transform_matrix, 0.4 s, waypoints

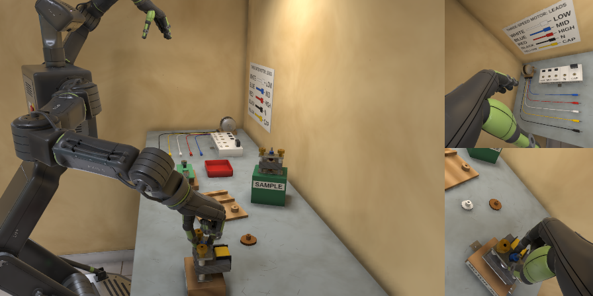R 128 -748 106, 4 0 -100, 99 -12 4, 8, tips 15 30 125, 15 62 126, 7 44 65, -10 42 58, -22 41 53. L 422 56 515, 0 0 -100, -99 -14 0, 96, tips 15 12 123, 21 -106 124, 4 -106 125, -13 -107 122, -28 -104 102. Base. Camera -220 -1282 530, 56 76 -32, 81 -59 2
right matrix: 0.117 0.992 0.038 0.128 0.993 -0.117 0.003 -0.748 0.007 0.037 -0.999 0.106; gripper: 0.008; thumb: 0.015 0.030 0.125; index: 0.015 0.062 0.126; middle: 0.007 0.044 0.065; ring: -0.010 0.042 0.058; little: -0.022 0.041 0.053
left matrix: 0.143 -0.990 0.000 0.422 -0.990 -0.143 -0.001 0.056 0.001 0.000 -1.000 0.515; gripper: 0.096; thumb: 0.015 0.012 0.123; index: 0.021 -0.106 0.124; middle: 0.004 -0.106 0.125; ring: -0.013 -0.107 0.122; little: -0.028 -0.104 0.102
base: 0.000 0.000 0.000

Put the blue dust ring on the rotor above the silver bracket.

right matrix: 0.117 0.992 0.038 0.128 0.993 -0.117 0.003 -0.747 0.008 0.038 -0.999 0.115; gripper: 0.015; thumb: 0.015 0.026 0.124; index: 0.015 0.068 0.125; middle: 0.006 0.044 0.071; ring: -0.010 0.040 0.063; little: -0.022 0.039 0.058
left matrix: 0.144 -0.990 -0.004 0.422 -0.990 -0.144 0.004 0.056 -0.004 0.003 -1.000 0.515
